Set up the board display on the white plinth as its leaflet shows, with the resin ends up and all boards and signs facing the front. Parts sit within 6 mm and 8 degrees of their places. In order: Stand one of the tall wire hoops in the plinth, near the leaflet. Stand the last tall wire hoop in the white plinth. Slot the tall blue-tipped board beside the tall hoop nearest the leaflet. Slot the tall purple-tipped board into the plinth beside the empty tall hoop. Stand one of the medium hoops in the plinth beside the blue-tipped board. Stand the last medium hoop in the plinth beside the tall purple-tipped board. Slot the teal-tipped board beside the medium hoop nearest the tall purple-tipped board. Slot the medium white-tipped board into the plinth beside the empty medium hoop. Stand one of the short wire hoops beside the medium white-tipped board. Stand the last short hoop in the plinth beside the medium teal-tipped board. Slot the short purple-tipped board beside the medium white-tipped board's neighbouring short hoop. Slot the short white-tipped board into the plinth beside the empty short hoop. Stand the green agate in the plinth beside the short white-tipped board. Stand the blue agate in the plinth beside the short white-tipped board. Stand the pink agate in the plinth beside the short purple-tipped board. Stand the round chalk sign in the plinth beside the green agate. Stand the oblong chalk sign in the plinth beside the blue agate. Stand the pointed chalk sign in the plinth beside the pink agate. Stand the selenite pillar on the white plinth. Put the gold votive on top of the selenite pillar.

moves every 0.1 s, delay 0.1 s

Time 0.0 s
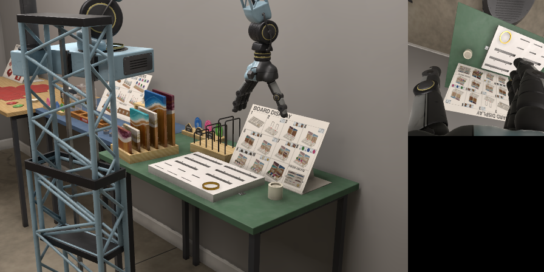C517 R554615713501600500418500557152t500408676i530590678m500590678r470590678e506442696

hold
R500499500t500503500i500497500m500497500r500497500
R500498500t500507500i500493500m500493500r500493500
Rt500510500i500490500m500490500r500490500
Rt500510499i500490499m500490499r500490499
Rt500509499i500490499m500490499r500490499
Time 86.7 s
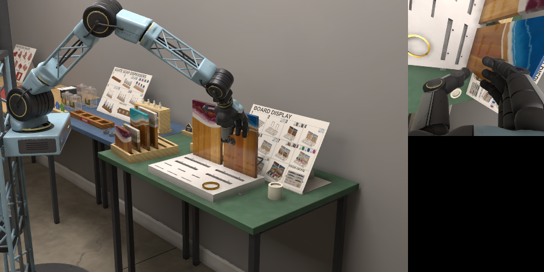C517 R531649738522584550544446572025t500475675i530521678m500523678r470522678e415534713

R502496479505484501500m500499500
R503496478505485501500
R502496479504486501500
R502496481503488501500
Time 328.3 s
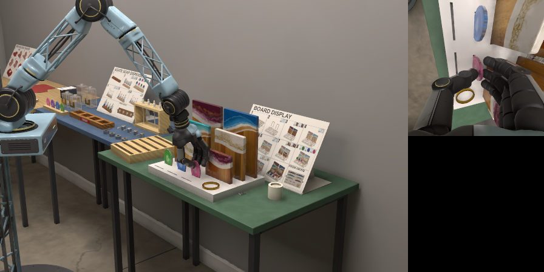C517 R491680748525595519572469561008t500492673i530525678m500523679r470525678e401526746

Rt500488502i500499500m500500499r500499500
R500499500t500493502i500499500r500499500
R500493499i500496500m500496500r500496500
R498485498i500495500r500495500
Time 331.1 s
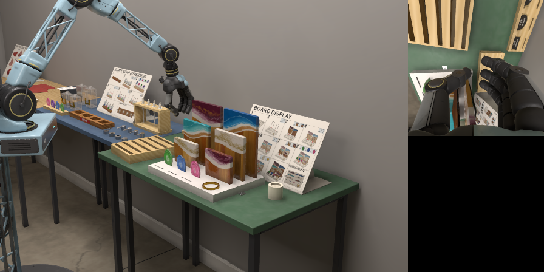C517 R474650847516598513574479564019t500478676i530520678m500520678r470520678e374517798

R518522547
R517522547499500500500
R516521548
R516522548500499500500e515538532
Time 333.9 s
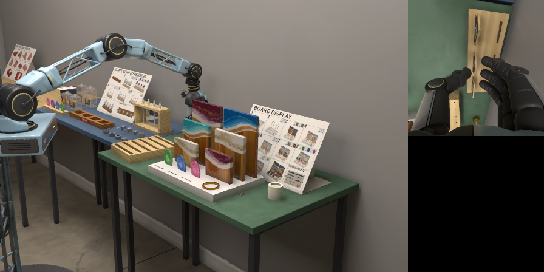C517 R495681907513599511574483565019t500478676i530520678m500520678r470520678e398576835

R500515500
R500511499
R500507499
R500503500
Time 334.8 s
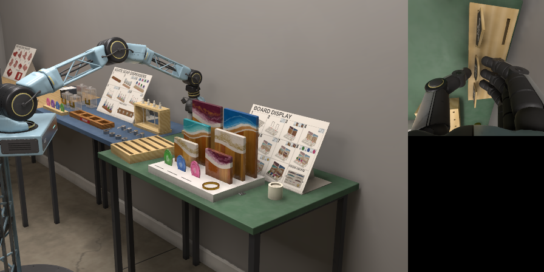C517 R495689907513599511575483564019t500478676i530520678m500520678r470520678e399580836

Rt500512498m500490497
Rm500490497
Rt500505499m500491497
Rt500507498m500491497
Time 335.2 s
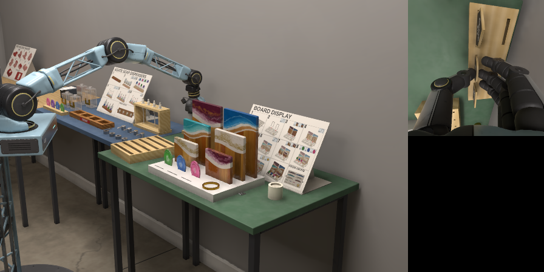C517 R495689908513599511575483564000t500488675i530520678m500512676r470520678e399580836

Rt500510497m500490496
Rt500512496m500489495
Rt500512495
Rt500512495
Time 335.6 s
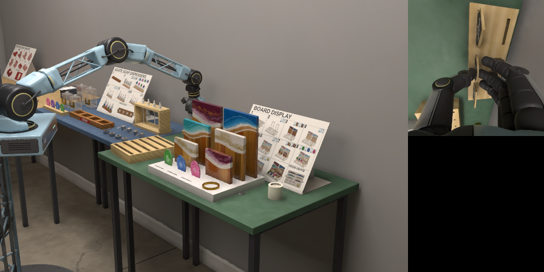C517 R495689907513599511575483564000t500491675i530520678m500513677r470520678e399580836

hold
hold
R500491500
R499482499
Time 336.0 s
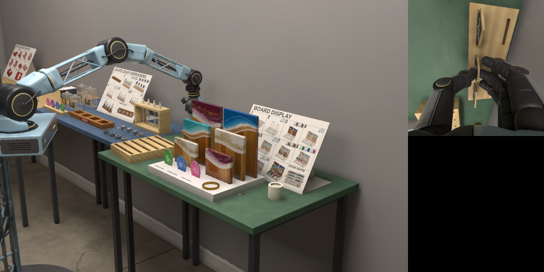C517 R495689907513599511575483564000t500492675i530520678m500513677r470520678e399580836

R497477495
R494480489
R489484481
R484487472e486462492
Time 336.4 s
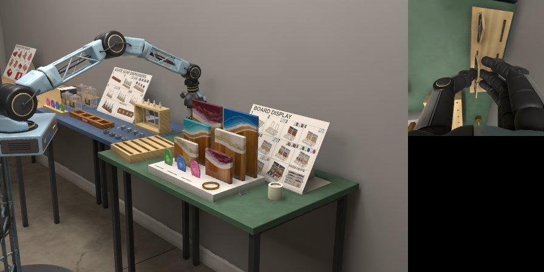C517 R494680905513599511575483564000t500492675i530520678m500514677r470520678e397573834

R479490462
R477492455
R476493451
R476493449
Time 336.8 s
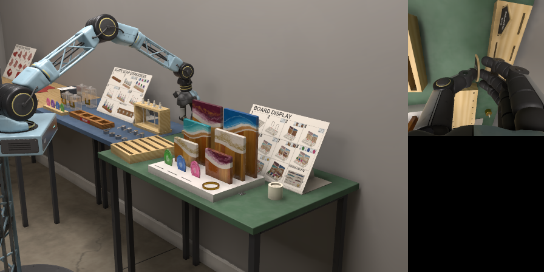C517 R485677888514598511574482564000t500492675i530520678m500514677r470520678e390555829

R476493449
R476493449
R476494449
R476495448
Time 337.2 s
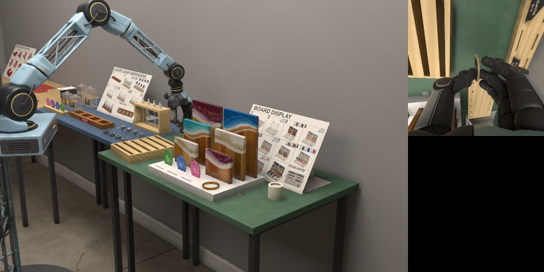C517 R475674867514598511574482564000t500492675i530520678m500514677r470520678e385538818

R477495449e487472475
R477495448
R476495449
R476495448500501500500
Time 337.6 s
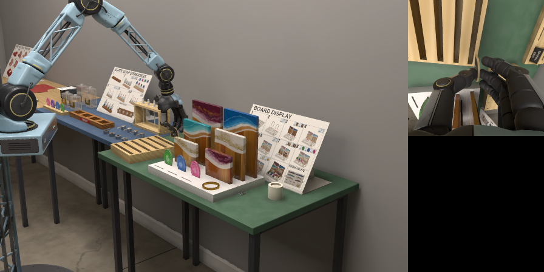C517 R464672845514598511575482564000t500492675i530520678m500514677r470520678e380525806

R477495448
R477496448
R478496449
R479496448
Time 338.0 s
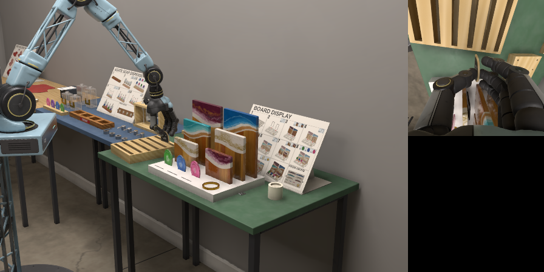C517 R455671824515598512575481564000t500492675i530520678m500514677r470520678e375515792

R481497447
R484499447
R491503450e498493475
R498506454e505498478
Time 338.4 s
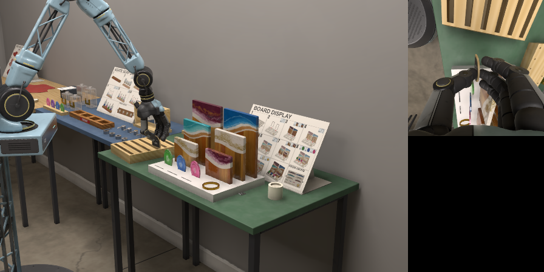C517 R447670802515598511575481564000t500492675i530520678m500514677r470520678e371509778

R506510458e513502480
R512513461500500500500e519506481
R514516468
R512515477
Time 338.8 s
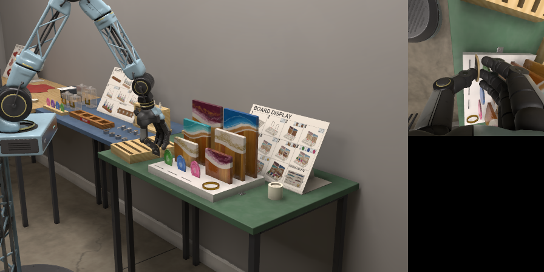C517 R450674784515598512575481564000t500492675i530520678m500514677r470520678e376509769

R508513486
R505509493
R502506498
R501503499
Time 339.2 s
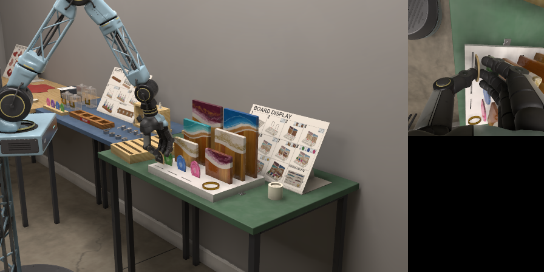C517 R453679779514598511575482564000t500492675i530520678m500514677r470520678e383513765

R500501500
hold
hold
hold
hold
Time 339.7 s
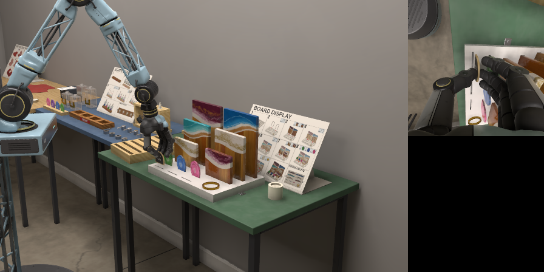C517 R453680779515598511575481564000t500492675i530520678m500514677r470520678e383513765

R499503499
R498506499500501500500
R498508499
R498507499
R499506499
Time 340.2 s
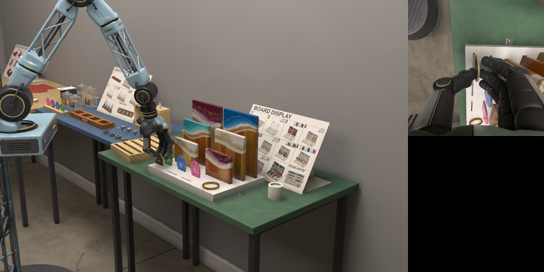C517 R453682779515598511575482563000t500492675i530520678m500514677r470520678e385514765

R499504499
hold
R498501499
R498501499
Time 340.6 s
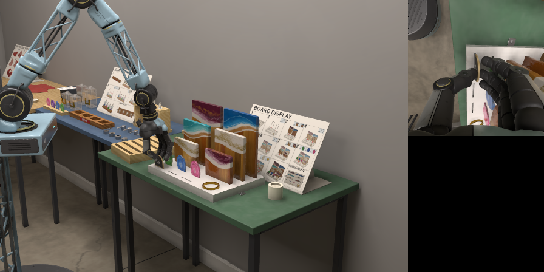C517 R452684778515598511575481563000t500492675i530520678m500514677r470520678e386515764

R497501498
R497500498
R497500498
R498501498
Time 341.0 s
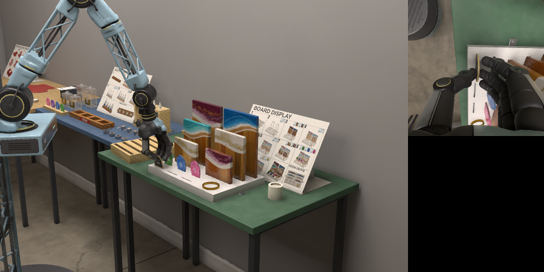C517 R451684778515598511575481563000t500492675i530520678m500514677r470520678e386515764

hold
hold
hold
hold
R501501501
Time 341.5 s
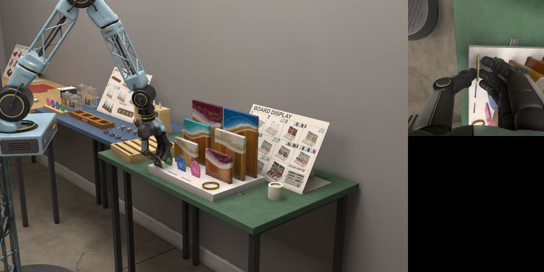C517 R451684777515598511575481563000t500492675i530520678m500514677r470520678e386515763

R502502502
R503503503
R502503502
R501503501
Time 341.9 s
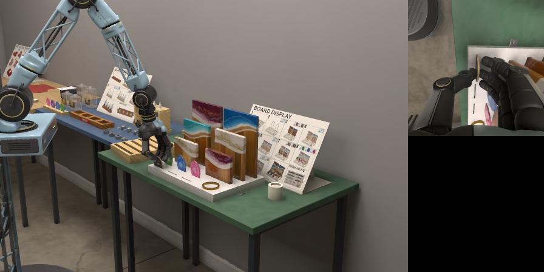C517 R452685778515598511575482563000t500492675i530520678m500514677r470520678e387515764

R500504500
R500505500
R500505500
hold
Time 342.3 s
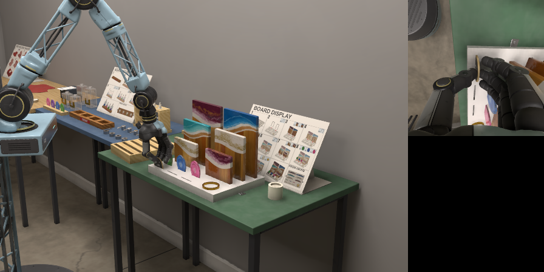C517 R452687778515598511575482563000t500492675i530520678m500514677r470520678e388516764

R500500500
hold
hold
R499500500
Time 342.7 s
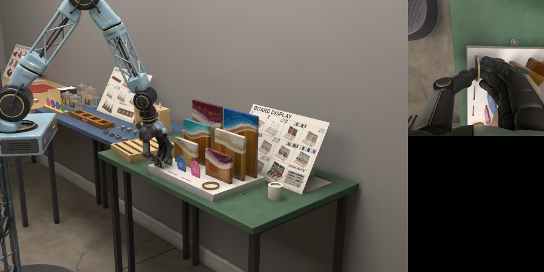C517 R452687778515598511575481563000t500492675i530520678m500514677r470520678e388517764

hold
hold
R500499500t500500499m500492497
Rt500500499m500499500
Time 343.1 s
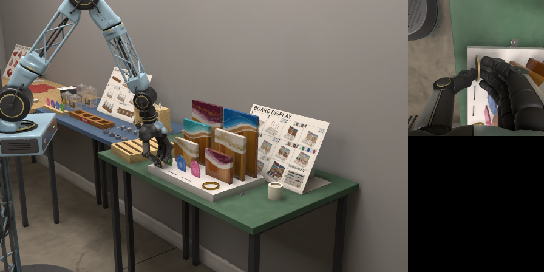C517 R452687778515598511575482563000t500492675i530520678m500514677r470520678e388517764

Rt500500499i500501500m500501500r500501500
Rt500501500
Rt500500499i500502500m500501500r500502500
Rt500499500i500502500m500501500r500502500
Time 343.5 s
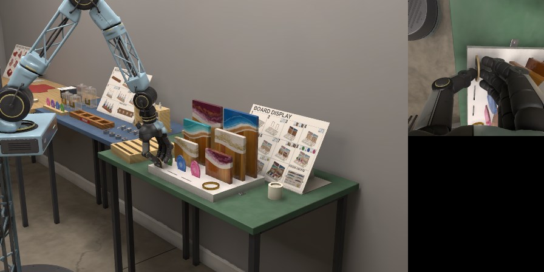C517 R452686778515598511575482563002t500490675i530520678m500516677r470520678e388516764

Rt500496500i500505500m500504500r500505500
Rt500490501i500504500m500506500r500504500
Rt500490501i500502500m500505501r500502500
Rt500492501i500499500m500502501r500499500
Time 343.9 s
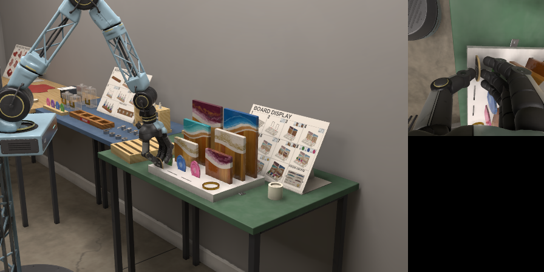C517 R452686778515598511575482563009t500486675i530524678m500519677r470524678e388516764

R500498500i500498500m500500501r500498500
R499491499i500497500m500498500r500497500
R499482499i500497500r500497500
R499474501t500499500i500497500r500497500
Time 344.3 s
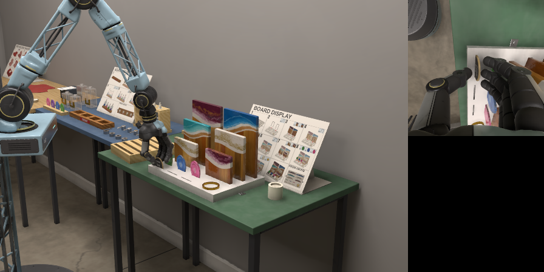C517 R452685778515598511575482563019t500479676i530523678m500521678r470523678e387516764

R499472505
R500472513
R500473522
R502473533
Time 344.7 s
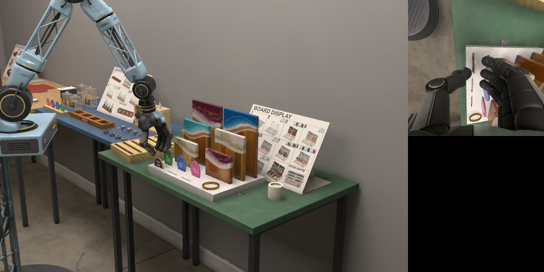C517 R452674780515598511575481563019t500478676i530520678m500520678r470520678e378510766

R504473541
R509477547
R513481550
R519486549
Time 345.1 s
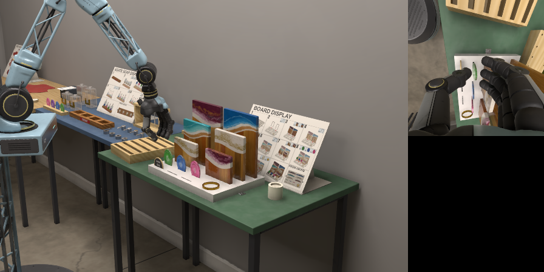C517 R453663797515598511575481563019t500478676i530520678m500520678r470520678e370507774

R523489549
R527492547
R531493545e513516528
R533494543e515519528
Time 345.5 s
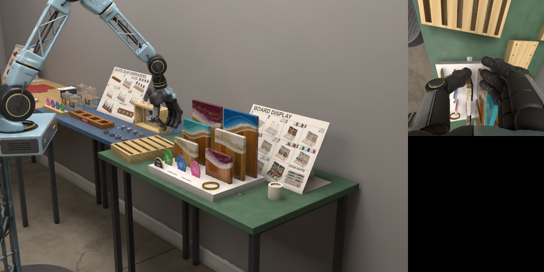C517 R463658817514598511575482563019t500478676i530520678m500520678r470520678e372511784

R534495543e517520525
R534495540e518521522
R532495537e518520520
R527496532e515518516
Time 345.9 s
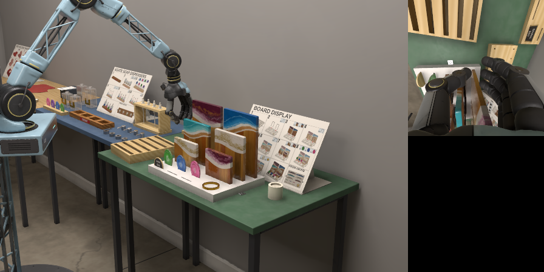C517 R477655835514598511576482563019t500478676i530520678m500520678r470520678e379519795

R521497525
R512498514
R504499505
hold
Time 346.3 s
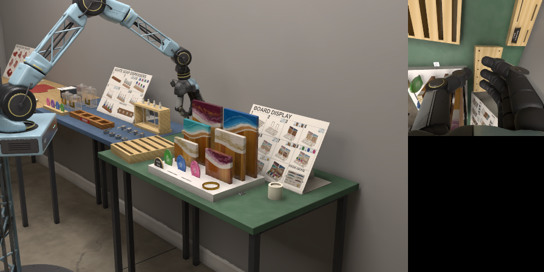C517 R486654846514598511575482563019t500478676i530520678m500520678r470520678e384526801

hold
B501500500
B509500500
B523500500
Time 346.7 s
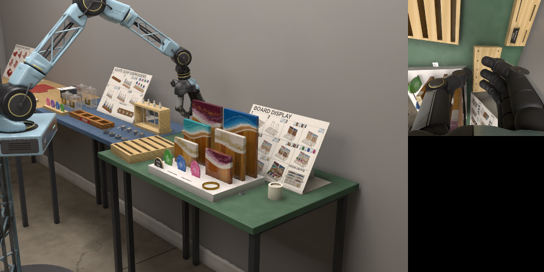C517 R486654846515598511575481563019t500478676i530520678m500520678r470520678e384526801

B539500500
B549500500
B554500500
B552500500
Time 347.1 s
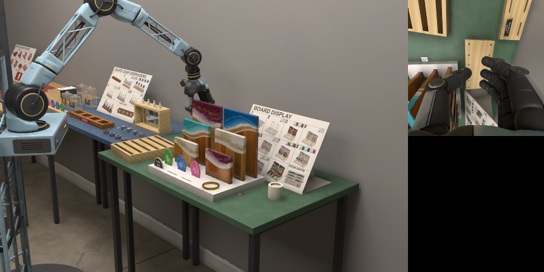C517 R500654847515598512575481563019t500478676i530520678m500520678r470520678e398526802

B545500500
B532500500
B516500500
hold
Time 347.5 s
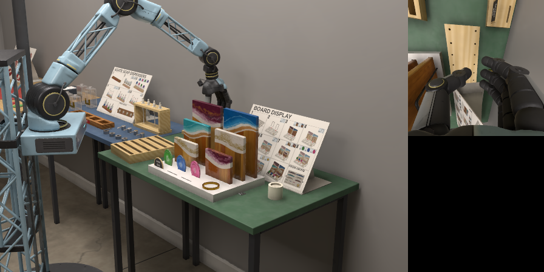C517 R519654849514598512575482563019t500478676i530520678m500520678r470520678e417526804

hold
hold
hold
hold
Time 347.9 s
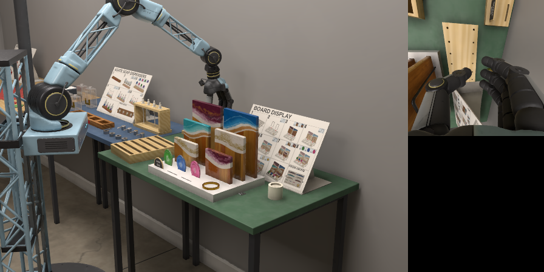C517 R519654849515598512575481563019t500478676i530520678m500520678r470520678e418526804

hold
hold
R498503507
R496507515
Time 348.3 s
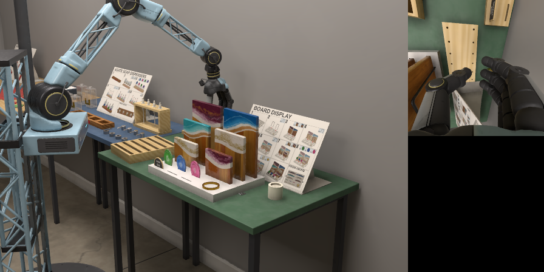C517 R519654849515598512575481563019t500478676i530520678m500520678r470520678e418526804

R493511525
R492513530
R491516536
R490519541500500501500
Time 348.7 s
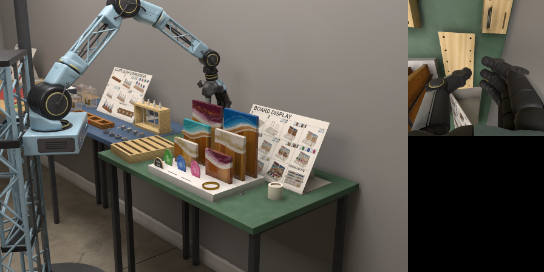C517 R517658859514598511575482563019t500478676i530520678m500520678r470520678e418529809

R489521544499499501500
R489522544
R489523541
R491525537
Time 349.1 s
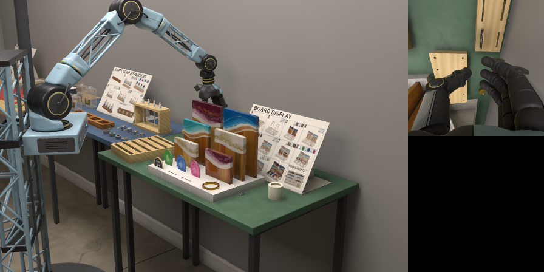C517 R513666877513599510575483564019t500478676i530520678m500520678r470520678e419537820

R493525529
R494524521
R496520512e502514512
R498516506e502511509
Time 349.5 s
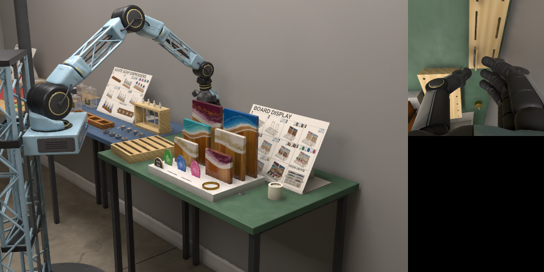C517 R509677890513599510575483564019t500478676i530520678m500520678r470520678e420546829

R499510502
R499506500500500500500
hold
R500500500
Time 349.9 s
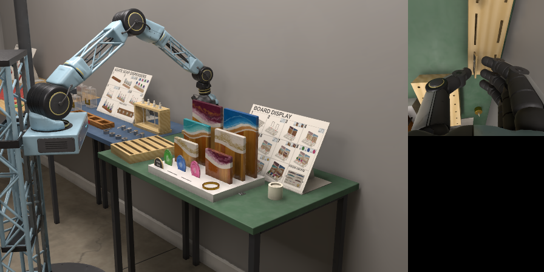C517 R509682891513599510575483564019t500478676i530520678m500520678r470520678e420549831

hold
hold
R500507501
R500515501501500501500
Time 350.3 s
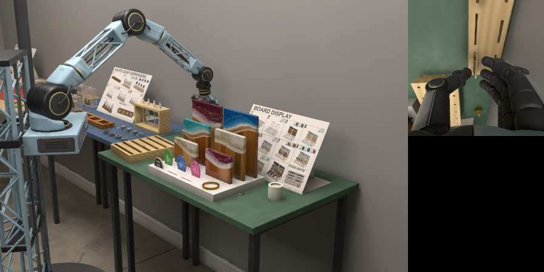C517 R509682891513599510575483564019t500478676i530520678m500520678r470520678e420549831

R500519501
R501516500
R500511500
R500507500
